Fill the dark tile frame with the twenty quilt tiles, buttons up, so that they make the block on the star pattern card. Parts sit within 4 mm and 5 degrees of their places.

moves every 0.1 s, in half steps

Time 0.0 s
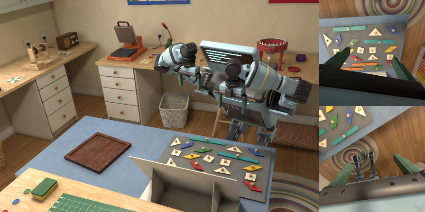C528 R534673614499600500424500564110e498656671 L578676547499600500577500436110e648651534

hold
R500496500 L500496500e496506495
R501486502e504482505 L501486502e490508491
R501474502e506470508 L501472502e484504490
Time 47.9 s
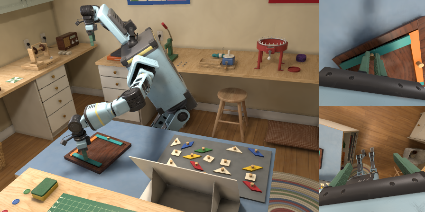C528 R380633738499600500490500599110e400616802 L389734545501600500468501595013e462657555

L500510502498500496500
L496506500498500498500
L494504499
L496506500502500502500
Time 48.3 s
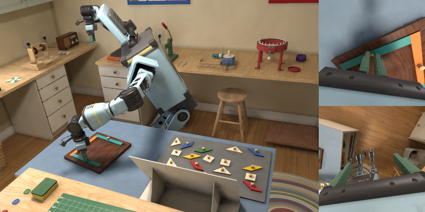C528 R380633738499600500490500599110e400616802 L388735545502600499468502595013e459656556

L500508498503500506500
L500506498
L500504500502500502510
L500502500500500500508
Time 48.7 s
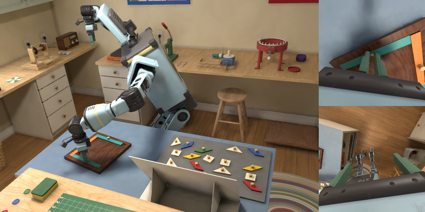C528 R380633738499600500490500599110e400616802 L388736545499600501468499595021e460657555

L500502500500500500500
L500500500
hold
hold
L500480500
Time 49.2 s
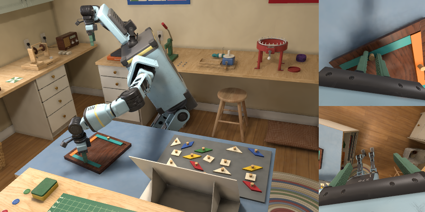C528 R380633738499600500490500599110e400616802 L388736545499600501468499595021e461657555

L506462499
L533460492500498500500
L562470485500496500505
L585484477500496500500
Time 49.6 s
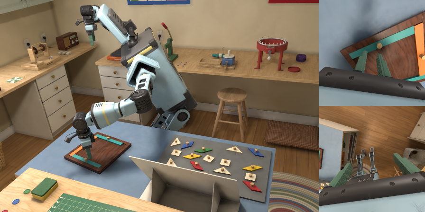C528 R380633738499600500490500599110e400616802 L397728542499600500466499594026e471659554

L595494474500496500500e598548505
L602500473500496498500e599548515
L602502473500496498500e590542520
L602502473500496500500
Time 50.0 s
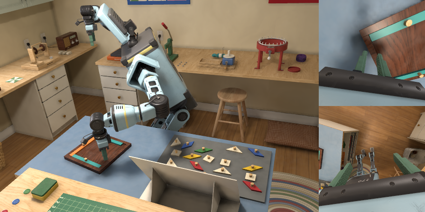C528 R380633738499600500490500599110e400615803 L420728536499600500463499593026e492670557

L606500472500496498500
L600498473500496498500
L602502473500496498500
L602502473500496500500
